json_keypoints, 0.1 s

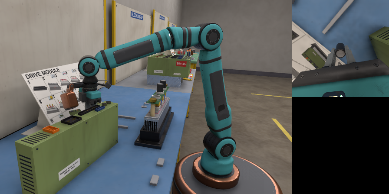R 687 298 71, 0 0 -100, -82 57 0, 28. Camera 297 1130 433, 16 -95 -28, -98 -18 4
{"arm": {"points": [687.3, 297.7, 191.2, 706.9, 284.3, 71.2, 667.4, 312.0, 71.3]}}

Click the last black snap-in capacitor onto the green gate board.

{"arm": {"points": [639.0, 291.8, 237.8, 647.1, 286.6, 117.8, 630.7, 298.1, 117.8]}}
